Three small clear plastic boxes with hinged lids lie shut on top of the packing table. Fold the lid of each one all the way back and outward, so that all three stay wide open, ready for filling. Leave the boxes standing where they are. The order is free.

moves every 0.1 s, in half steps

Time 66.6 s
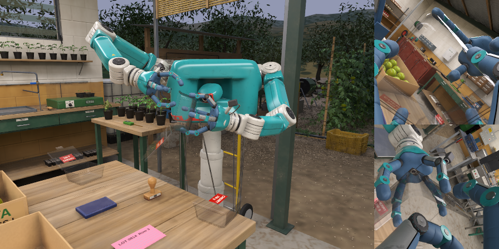C513 R497519451588532465469483407061t500522588i532500623m500596608r469500623e418469527 L506533445405474483525403504095t500549624i558500623m500441624r440500624e601550512

R523506501 Li440494482r560494484
R510502500 Li440494482r560494484
R501496502 Li440494482r560494484
Li440494482r560494484
Rt500500499 Li440494482r560494484
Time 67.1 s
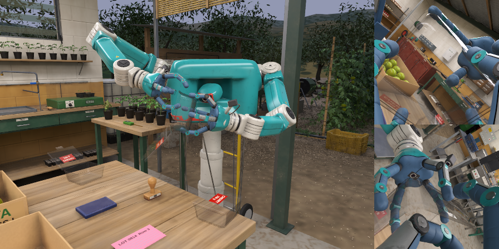C513 R500520451588532465469482407061t500522588i532500623m500596608r469500623e420470525 L506533445405474483525403505095t500549624i558500623m500441624r440500624e601550512

Li440494482r560494484
Ri490500500r511500501 Li440494482r560494484
Ri491500502r509500502 Li440494482r560494484
Rt500500501i484500497r515500497 Li440494482r560494484
Ri483500495r517500494 Li440494482m500563481r560494484
Ri482500493r518500493 Li440494482r560494484
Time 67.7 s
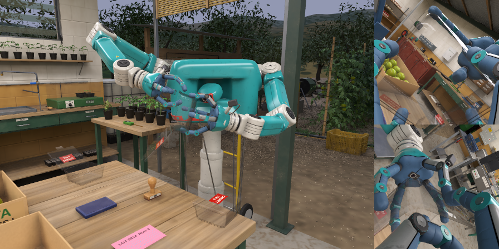C513 R500520451588532465469482407061t500522588i517500622m500596608r483500622e419470525 L506533445405474483525403505095t500549624i558500623m500441624r440500624e601550512

Ri485500493r515500494 Li440494482r560494484
Ri485500493r514500494 Li440494482r560494484
R500498503500498500500i485500491r513500493 Li440494482m500562482r560494484
Ri484500489r513500492 Li440494482r560493484
R500500503500500500500i483500488r514500491 Lt500470494i440494482r560493484
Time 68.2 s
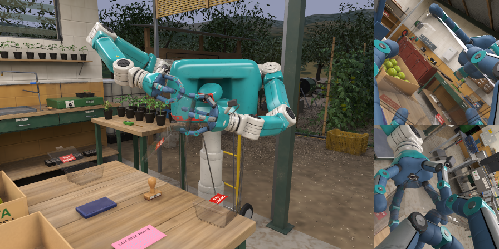C513 R500519451589531466470482406061t500522588i509500619m500596608r497500617e420470525 L506533445405475483525403505095t500549624i558500623m500441624r440500624e601550512

Rr513500491 Li440494482m500563481r560493484
Li440494482r560493484
Li440494482m500562482r560493484
Lt500479497i454497492m500547493r546497494
Lt500494500i486498501m500514501r513498501
Lt500501500i501500500m500499500r499500500
Lt500502500i502500500m500498500r498500500
